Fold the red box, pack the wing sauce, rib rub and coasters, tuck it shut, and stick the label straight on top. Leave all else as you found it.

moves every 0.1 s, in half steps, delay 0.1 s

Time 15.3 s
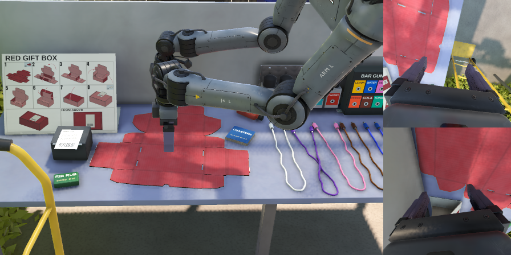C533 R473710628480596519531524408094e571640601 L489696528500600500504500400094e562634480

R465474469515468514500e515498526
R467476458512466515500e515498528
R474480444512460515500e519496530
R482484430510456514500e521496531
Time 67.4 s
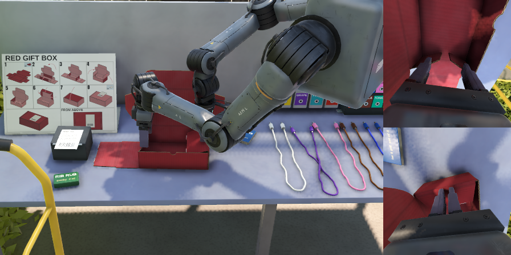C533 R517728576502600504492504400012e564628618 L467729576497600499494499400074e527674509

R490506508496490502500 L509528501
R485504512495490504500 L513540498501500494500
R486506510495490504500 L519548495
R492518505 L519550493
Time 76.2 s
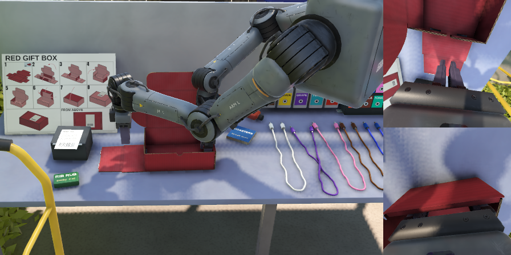C533 R519746575499600500508500400080e567638616 L449728570500600500508500400012e516667511

R536500475500498500500 L499512476
R548502476 L502516473500498500500
R548502476 L501516475
R542500477e506502509 L500514474
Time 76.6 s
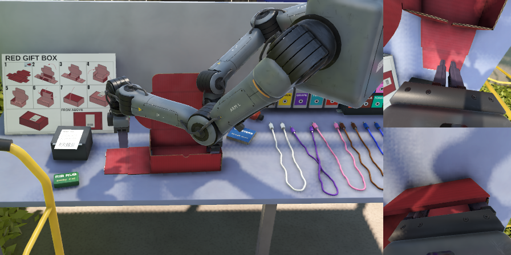C533 R528745569500600500509500400080e570640618 L449730565500600500509500400012e518669508

R542500477500498500500 L501514472
R545500476 L501516472498498499500
R545500476 L500516474
R544502478500498500500 L500514474499498502500
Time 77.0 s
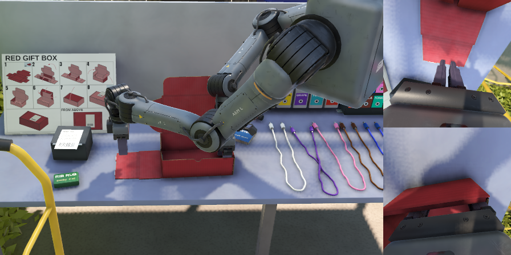C533 R537745564500600500510500400080e572641620 L449733559501600500510500401012e519672504

R540502480 L497516475
R523504505 L489528484500502500500
R504506531 L477534495500506500500
R496508530 L480528502500506500500
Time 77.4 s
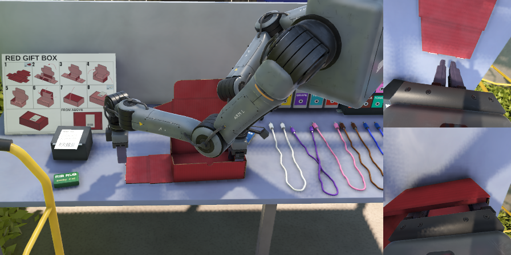C533 R544746563499600500511500401080e574642622 L447738554500600500509499400012e517671502

R498510511 L493522500
R501514498 L502522497
R501512498 L502520497
R500512500 L500510500
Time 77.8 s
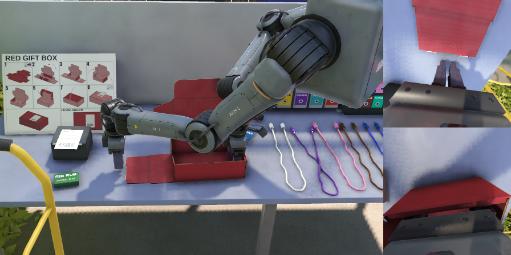C533 R543747566500600500511500401080e575643623 L445744555500600500507499400012e515670503

hold
R500512500500500500500
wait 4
L498498499
hold
hold
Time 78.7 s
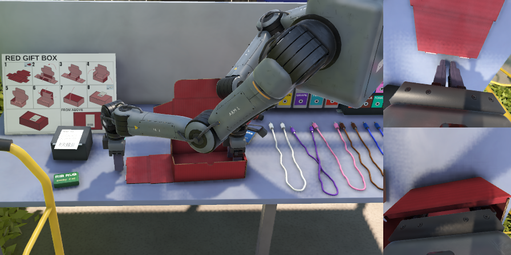C533 R543747566500600500511500401080e575643623 L445744555500600500507500400012e515670503

hold
R500516500 L502514501
R500518500 L505526503500498500500
L511518502
L512506500
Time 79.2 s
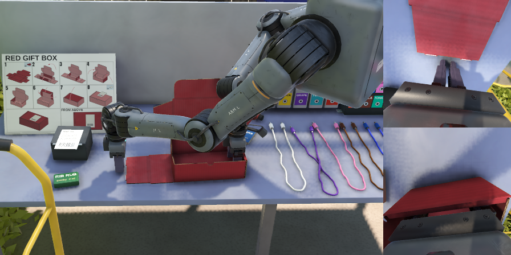C533 R543747566500600500511500401080e575643622 L446748555500600500508500400012e515670503

L512502500499500506500
L513504501503500511500
L512502500515502509500
L510500499526502504500
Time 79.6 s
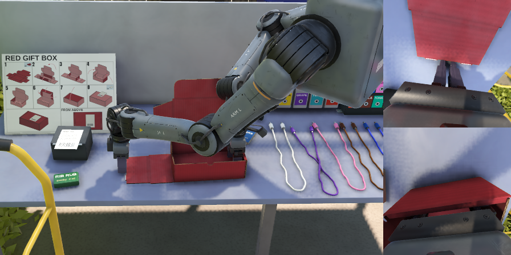C533 R543747566500600500511500401080e575643622 L448748556494600502508503400012e521674499

L509500496519494500500
L509498496507486497500
L513488498495490492500
L516476501487496490500
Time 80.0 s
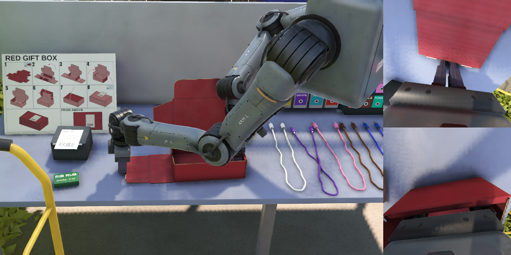C533 R543747565500600500511500401080e575643622 L448746555492599512514513402012e524676498

L524466503483504490500
L533460504481508488500
L541462506489506491500
L548466506
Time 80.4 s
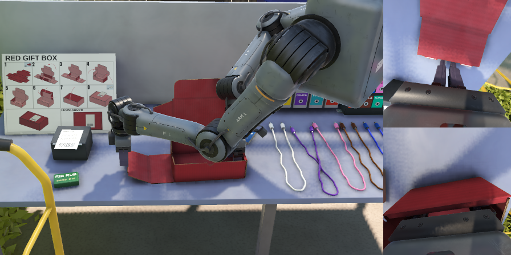C533 R543747566500600500511500401080e575643622 L451737556498600501512501401012e524675501

L553474505
L553486505
L543510503499500497500
L529538502
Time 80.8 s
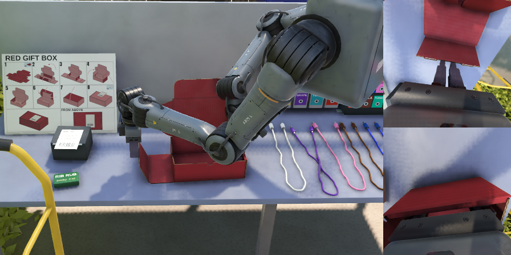C533 R543747566500600500511500401080e575643622 L461732557499600500512500401012e532679500

L519568500
L514584499
R501518498 L526574500
L521524501
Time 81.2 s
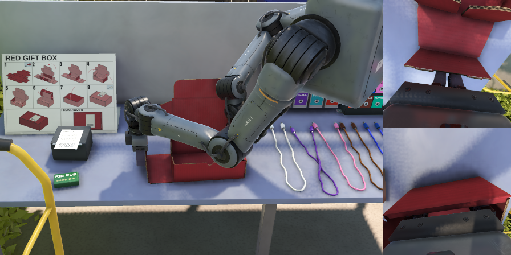C533 R543747565500600500511500401080e575643622 L465746557501600500512500401012e532679498

L516494501
L521480501
L525466501
L533458504
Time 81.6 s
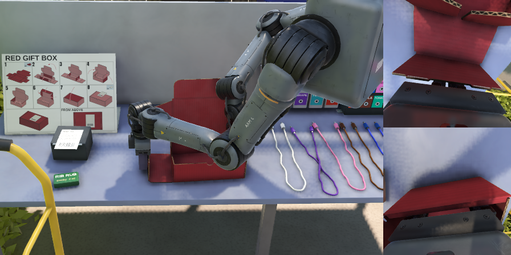C533 R543747565500600500511500401080e575643622 L466743558499600500512500401012e534680497

L543454506
L555456506
L569466507
L574472506
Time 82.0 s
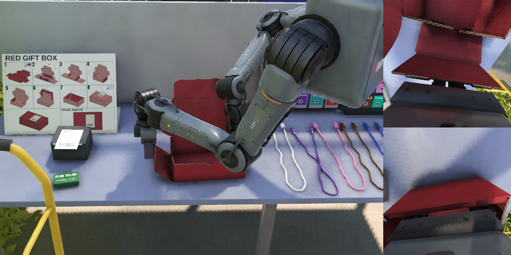C533 R543747566500600500511500401080e575643622 L473732559499600500512500401012e542683497

L570474505
L558470505e539504505
L553472505
L553484505
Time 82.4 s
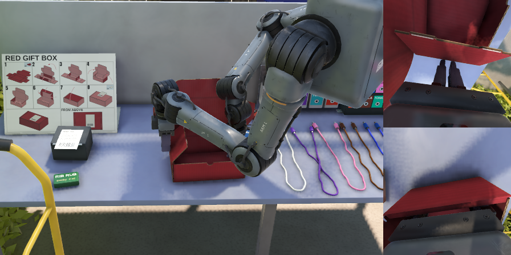C533 R543747566500600500511500401080e575643622 L487725560499600500512500401012e551684497

L549508504
L538530507501500498500
L525550525512500500500
L515560544522500502500
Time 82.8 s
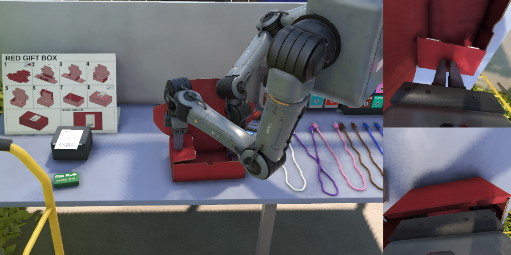C533 R543747566500600500510500401080e575643622 L496728562500600501512502401013e555685493

L509562543527500502500
L503552530527500502500
L499540521527500502500
L498530515524500503500
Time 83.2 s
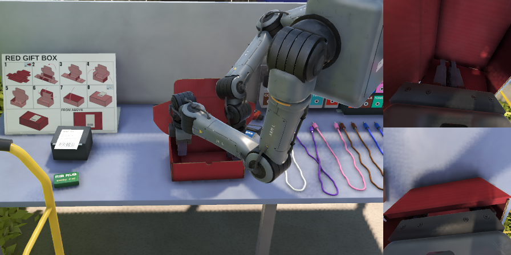C533 R543747566500600500510500400080e575643622 L498740571498598520512520403012e559686492

L499516506514500504500
hold
L498500499
hold
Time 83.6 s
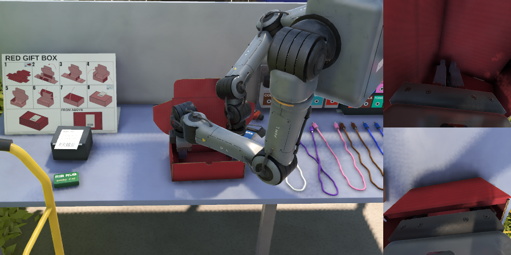C533 R543747566500600500510500400080e575643622 L498743572497596529511529405012e561686490

hold
hold
L483500501500502500500
R507518500 L467498503500504500500
R510514504 L467492503504502500500
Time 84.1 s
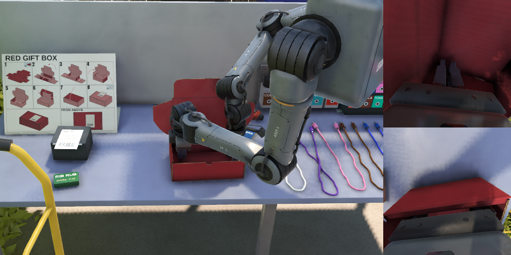C533 R543747566499600500510500400080e575643622 L496743573497596529510529405012e559685493

R514512508501500498500 L477490502509500501500
R515512509e503498507 L486500503515500502500
L491512504518500504500
L493522500512498503500
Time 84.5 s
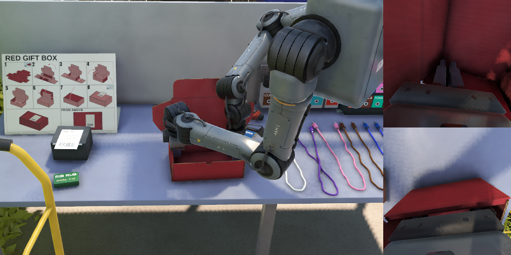C533 R543747566500600500510500401080e574642623 L493742574497593537509537407012e562685495

R514510504500502500500 L497530498
L502536497
L504540498
L506538499
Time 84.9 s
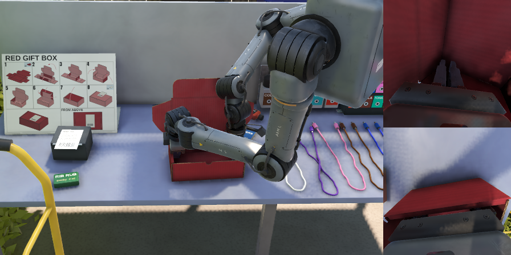C533 R543747566500600500510500401080e575642623 L492744574495592538509539408012e561685493

hold
hold
L506534501509500496500
hold
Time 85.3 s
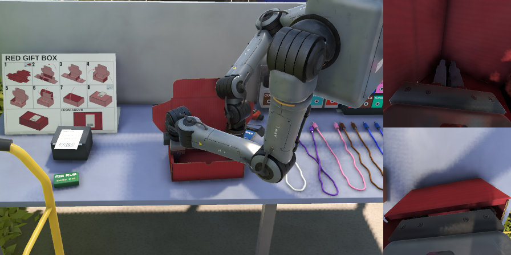C533 R543747566500600500510500401080e575642623 L492744574494593536509537407012e560686492

hold
R507506504 L503516502
R498496503 L504498500
R492474502 L508476498505500496500
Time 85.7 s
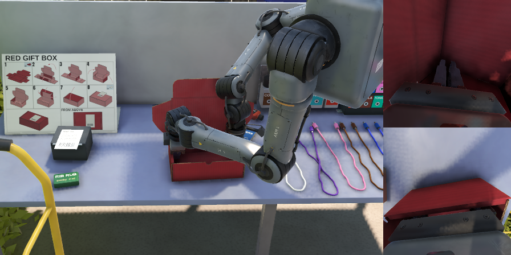C533 R543747566500600500511500401080e574642623 L493744574495593536509537407012e561686493

R487450499 L516456493499500497500
R488434500 L522440483488500497500
R494426501e489458514 L528434470476500497500
R497424501e484448514 L529432468472500497500
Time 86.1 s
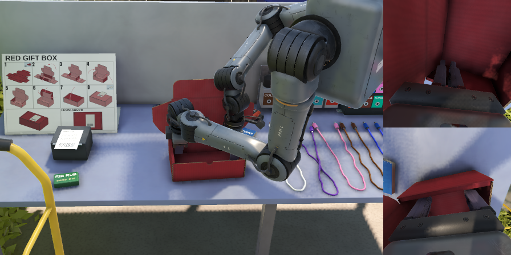C533 R541735567500600500510500400080e572635626 L497733570497595530509530405012e564685494

R496428500e479438508 L526436469472500497500
R498456499e483452504 L515460479480500497500
Re494484499
hold
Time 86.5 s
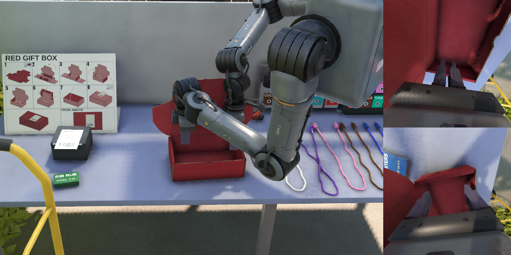C533 R540723567500600500509500400080e570625627 L501722565498599514510514401012e562685494

hold
L500500500
hold
hold
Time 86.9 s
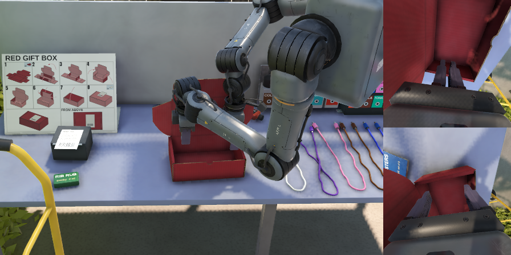C533 R540723566500600500510500400080e570626627 L501722565499599514510514401012e562685494

R500500500
L502502501
R498498499 L501504503
hold
hold
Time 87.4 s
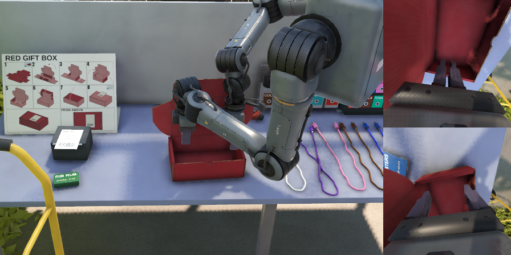C533 R540723566500600500509500400080e569625627 L501723565499599514510514401012e562685494

hold
R518466497500500500487e495468509 L490490475499486497540
R536430494e490434513 L481480451499470497540
R544420497e491410515 L477482441499464497540
